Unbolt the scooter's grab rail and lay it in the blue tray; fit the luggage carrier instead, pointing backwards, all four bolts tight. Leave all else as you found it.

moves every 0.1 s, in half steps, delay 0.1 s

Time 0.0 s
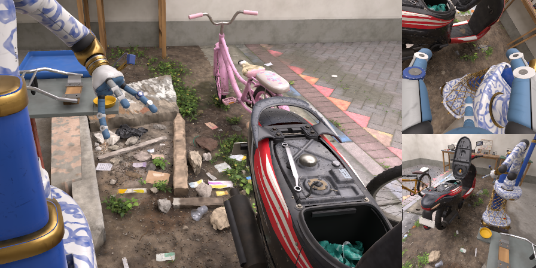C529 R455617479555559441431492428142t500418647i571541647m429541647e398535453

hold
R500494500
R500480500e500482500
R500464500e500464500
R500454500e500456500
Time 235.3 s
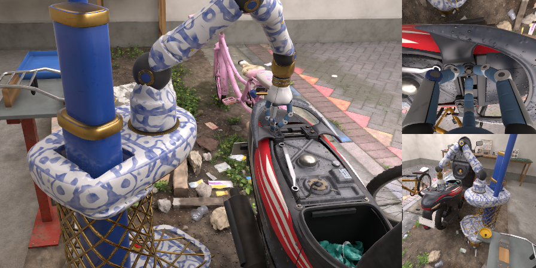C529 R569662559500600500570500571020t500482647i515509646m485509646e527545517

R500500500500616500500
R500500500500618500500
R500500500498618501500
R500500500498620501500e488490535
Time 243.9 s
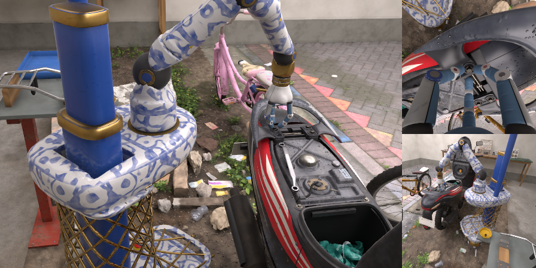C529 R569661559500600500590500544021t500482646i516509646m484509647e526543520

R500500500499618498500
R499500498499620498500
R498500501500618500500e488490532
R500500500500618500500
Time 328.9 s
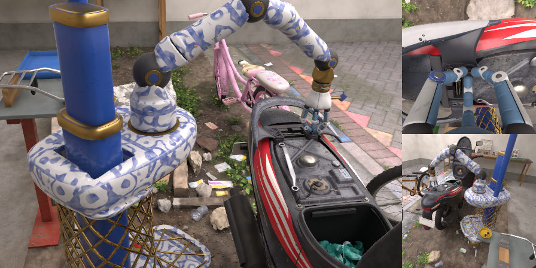C529 R602663555500600500491500400008t500488645i509508645m489504645e536557535

R500498500501380502500
R500498500501380502500i492490494m512497494
R500498500503382500500
R500498500503382500500
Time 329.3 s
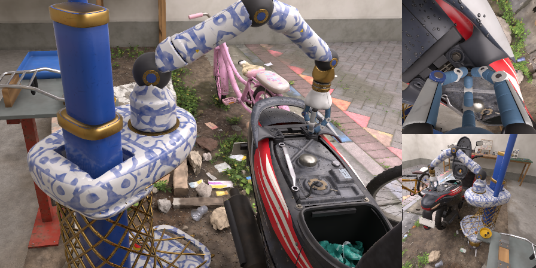C529 R602663555500600500573500432008t500488645i510507645m489505645e538559528

R500498500500382500500e508512467
R501498502500380500500
R501498502501380502500
R500498500503380500500m512498494
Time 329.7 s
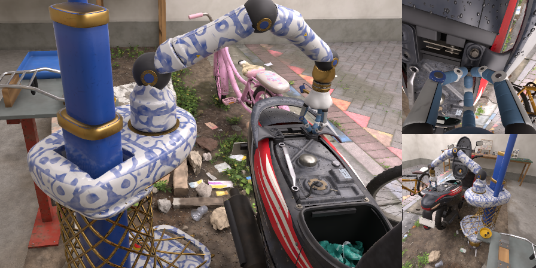C529 R602663555500600500599500513008t500488646i510506645m490505645e540561521

R500498500502380499500e507514468
R498496501500380500500
R500498500500380500500
R500498500501382502500e508520472
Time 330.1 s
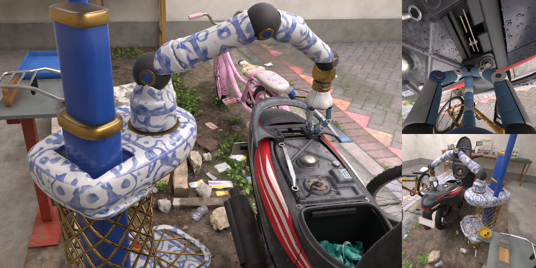C529 R602663555500600500541500591008t500488646i510506645m490505645e541565515

R500496500500382500500
R500498500502382499500
R500498500502380499500e505520475
R500498500500380500500
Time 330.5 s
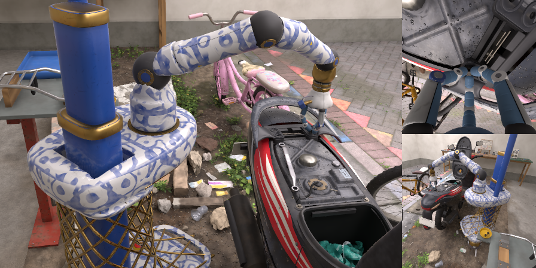C529 R602663555500600500465500594008t500488645i511506645m491506645e543569510

R500498500500382500500
R500498500500380500500i491491494m509496495e504524478
R500498497500382500500
R502498499502384499500
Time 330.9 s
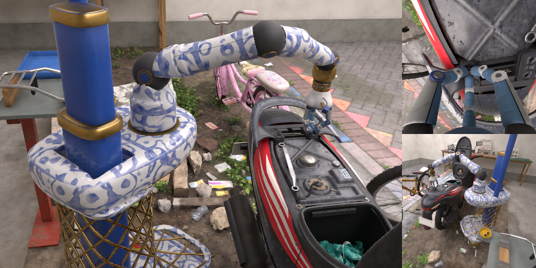C529 R602663555500600500405500531008t500488645i511506645m491506645e544574506

R502498499502418499500
R502498499500464500500
hold
hold
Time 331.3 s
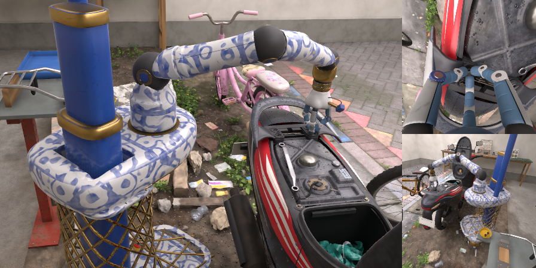C529 R602663555500600500400500493008t500489645i511506645m491507645e544575504

R500500500500500500500
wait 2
Ri490492493m509494495
hold
R500500500500500500500
hold
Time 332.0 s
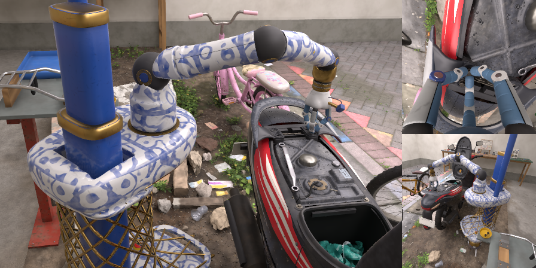C529 R602663555500600500400500492008t500489645i511506645m491507645e544576504

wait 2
Rt500505498i494495497m505496497
Rt500501500i499499500m501499500
Rt500499500i501500500m499500500
Rt500499500i501501500m499501500
Rt500498499i502501499m498501499
Rt500498500
Rt500498500m498501500
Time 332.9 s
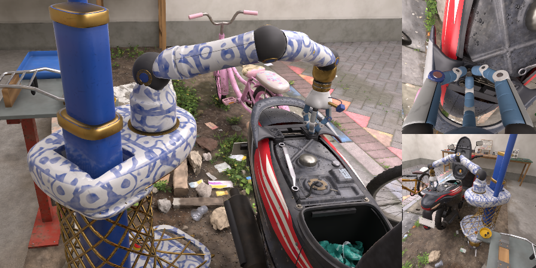C529 R602663555500600500400500493014t500486646i514507645m488508645e544575504

Rt500498500
R500496500500520500500t500498500i501501501m498501501
R500490500500568500500t500497500i502501501m497501501
R500488500500604500500t500498501i502502501
R500488500500618500500e493476514
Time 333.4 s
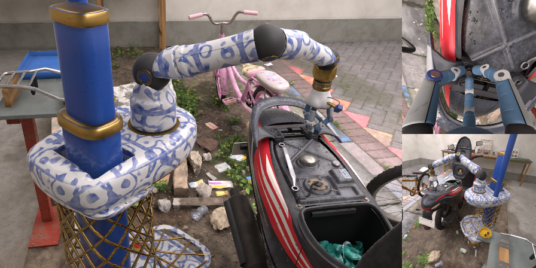C529 R602662555500600500403500526018t500483646i515508646m486509646e543572506

R502492499498620501500t500499501i501501501e495480515
R499496498498618501500m499500501e496480520
R498498501500618500500
R500498500500618500500
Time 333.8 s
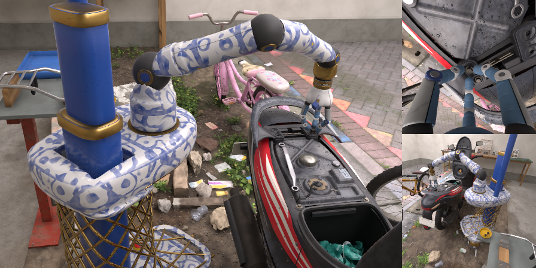C529 R602661555500600500459500591021t500482647i516509647m484509646e542567510

R500498500498620501500
R500500500498618501500e496484522
R500500500498618501500
R500500500500618500500
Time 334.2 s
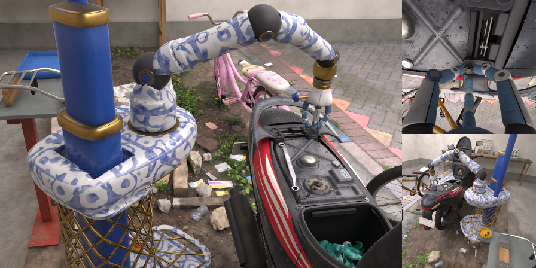C529 R602661555500600500556500583021t500482647i516509647m484509647e541563516

R500500500499618498500
R500498500498618501500e491486526
R500498500500620500500
R500500500500618500500
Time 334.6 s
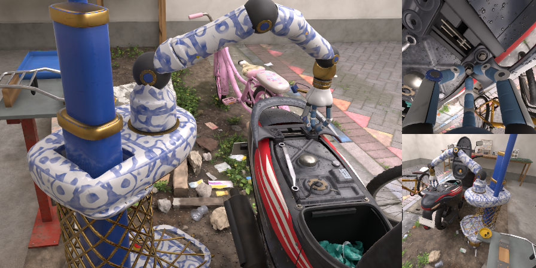C529 R602661555500600500598500519021t500482647i516509647m484509647e539560522

R498500501498618501500e494490526
R500500500498618501500
R499500498499620498500
R498498501499620498500
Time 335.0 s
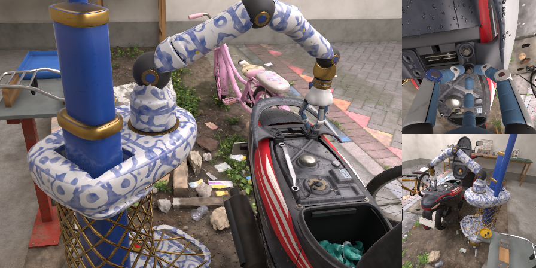C529 R602661555500600500576500435021t500482647i516509647m484509647e537557529

R498500501500618500500e492494528
R500500500500618500500
R500500500498620501500
R500500500498618501500
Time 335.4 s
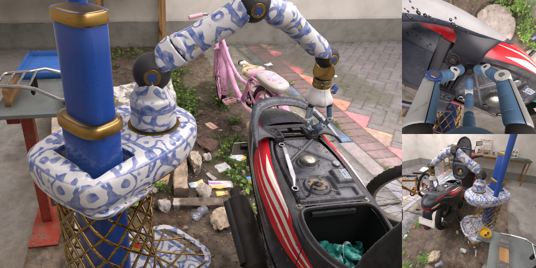C529 R602661555500600500497500400021t500482647i516509647m484509647e536556535

R500504500497618500500e494500529
R500506500499620498500
R499508498499600498500
R498508501500554500500
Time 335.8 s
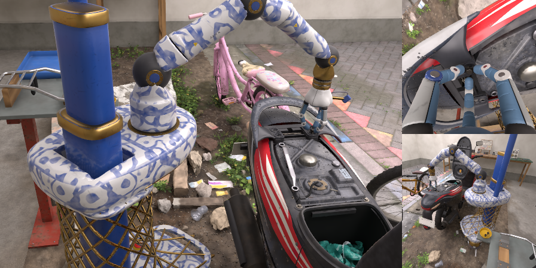C529 R602662555500600500421500439021t500482647i516509647m484509647e534556542

R500506500500516500500t500505500i496498500m504497500
Ri495497500m505497500
Rt500505500m505497500
Rt500501499i498499499m502499499
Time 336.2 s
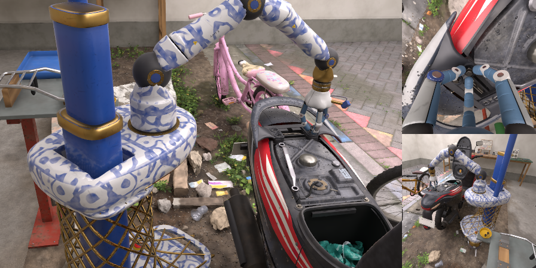C529 R602663555500600500413500451013t500486647i513507647m487507647e535557543

Rt500505498i494497497m506497497
Rt500508496i490494494m510495494
R500500500500480500500
R500500500500436500500m509495495
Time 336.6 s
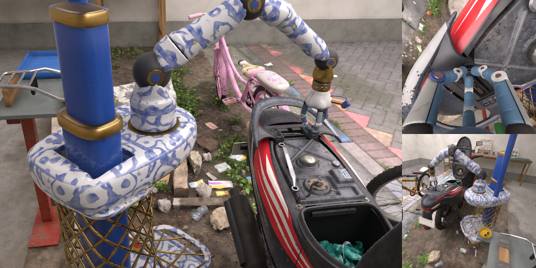C529 R602663555500600500416500446009t500488646i511506646m490506646e535557542

R500498500500398500500t500507497
R500498500500382500500t500508496i490494494m510494494e508500464
R500498500501380502500t500509495i488493493m512493493
R500498500501382502500i488492493
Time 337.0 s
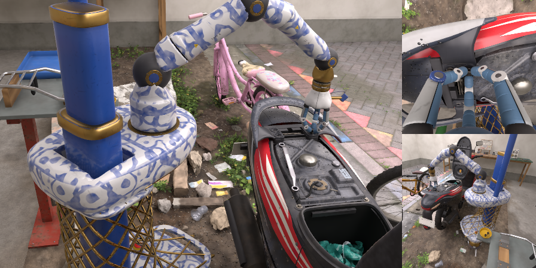C529 R602663555500600500482500402008t500488646i511506646m490506646e536557536

R500498500502382499500
R500498500503380500500
R500498500501380502500e510510462
R498498501500382500500
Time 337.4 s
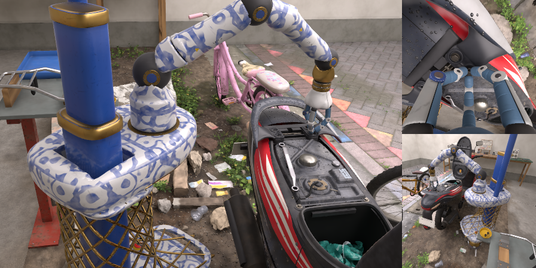C529 R602663555500600500566500425008t500488646i510506646m490506646e538558529

R498498501502380499500
R498498501503380500500
R500498500501380502500e508514467
R498498501500382500500
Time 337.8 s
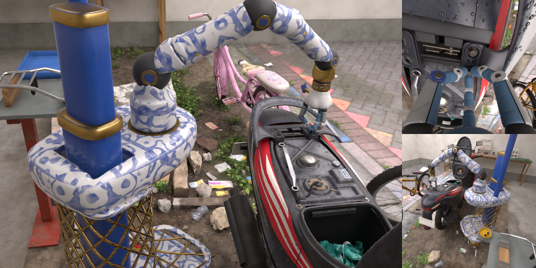C529 R602663555500600500600500505008t500488645i511506646m490506646e539560522

R500500500500382500500
R498500501501382502500e509520468
R498500501501382502500
R500500500500382500500
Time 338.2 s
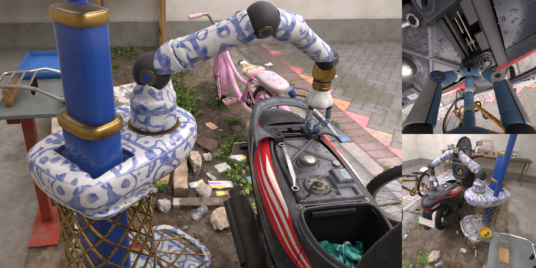C529 R602663555500600500558500581008t500488645i511505646m490506646e541564516

R500500500500382500500
R498500501501382502500e506524471
R498498501503382500500t500509496i488495493
R499496498502382499500
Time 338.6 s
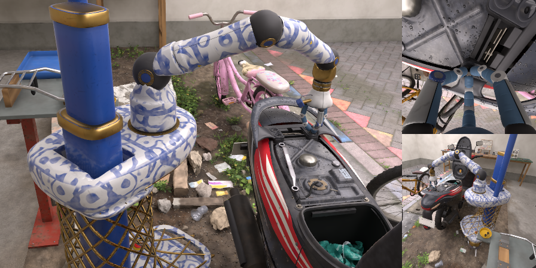C529 R602663555500600500474500596008t500488646i511505646m490506646e542568510

R499492498500380500500
R500492500500380500500e504520480
R500490500502382499500e504520478
R500486500502382499500e501514480
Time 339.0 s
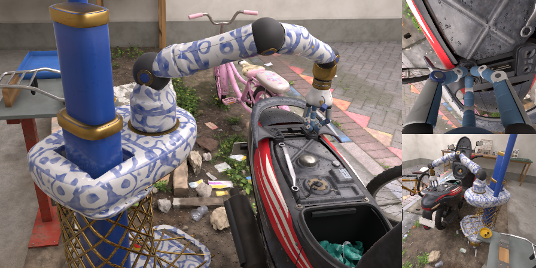C529 R602661555500600500408500540008t500488646i511506646m490506646e543572506

R500482500500398500500e501510486
R500482500500446500500
R500484500500484500500
R500490500m510492493
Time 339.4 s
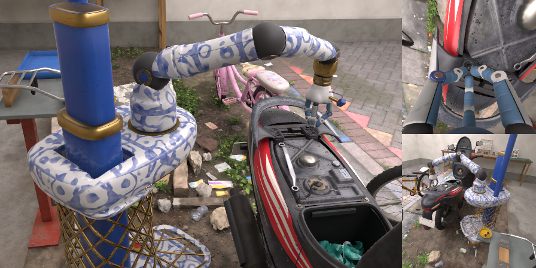C529 R602657555500600500400500494008t500488646i511506646m490506646e543573504

hold
hold
R491488502500502500500
R484474506502506499500
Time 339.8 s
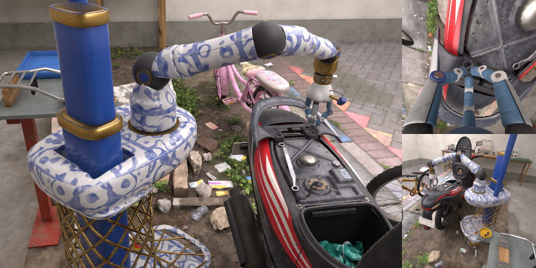C529 R601656555500600500400500494008t500488646i511506646m490505646e543572504

R472460511502508493500
R456452517505508488500
R435448522509508479500
R419450528512508474500e431414470
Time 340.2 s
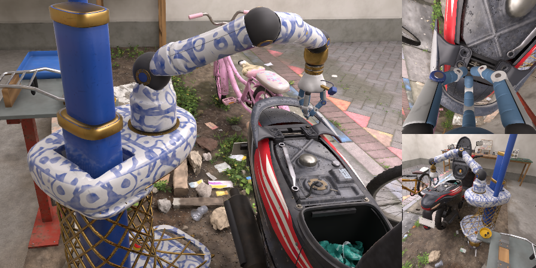C529 R592647559510599503401510501008t500488646i511506646m490505646e534559499

R408464537515508474500e428418481
R400480547517508477500e428422499
R401488560520508480500e435430519
R406490571522508483500
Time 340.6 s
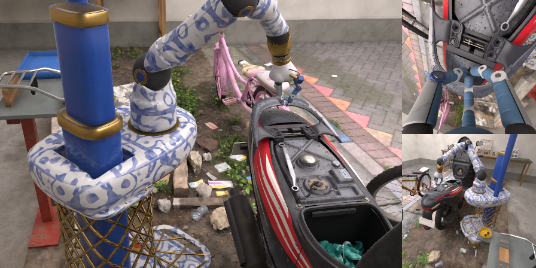C529 R572641569529595514405528509008t500488646i511506646m490505646e519541499

R415492582525506486500
R420492591528506489500e454454563
R424490592526504496500e469470559
R424490592521504503500e481480554
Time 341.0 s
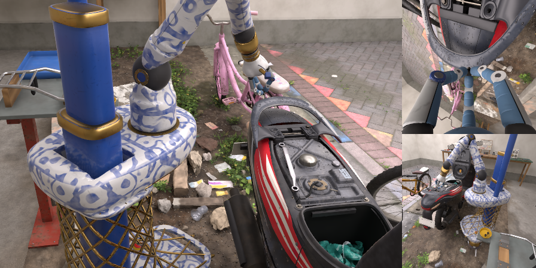C529 R552639590538587530408533520008t500488646i511506646m490505646e509531513

R421492589518504508500e494492548
R417494585516504512500e503498540
R411494580515504514500e504500539
R407494576513504515500
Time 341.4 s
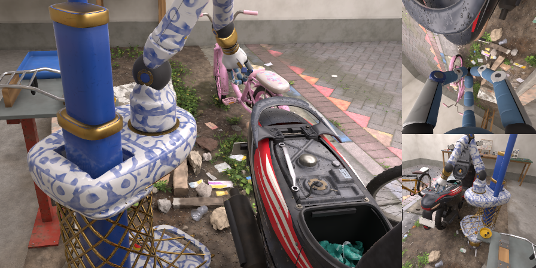C529 R536638607533587538407524526008t500488646i511506646m490505646e508529523

R403496571512504516500
R401496562510506518500
R397498555510506518500e498504541
R393498550510504518500t500510495m510492494
